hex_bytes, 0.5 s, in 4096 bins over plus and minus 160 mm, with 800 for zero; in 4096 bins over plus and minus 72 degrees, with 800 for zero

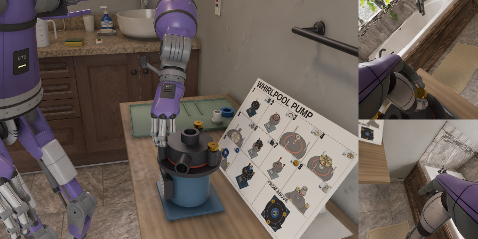R -287 374 401, 0 100 0, 89 0 -45, 96, tips 15 -12 123, 21 106 124, 4 106 125, -13 107 122. L -39 394 674, 0 100 0, 15 0 99, 20, tips 15 -27 125, 24 -62 126, 6 -63 125, -10 -43 56. Base. Camera 596, 0 45 89, 100 -1 0

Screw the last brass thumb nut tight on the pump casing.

80080080080080080000080080080080080080080080080080080080081280480A7FD8015AAB3780283C8047FF7C78038007DE801800800800800800800
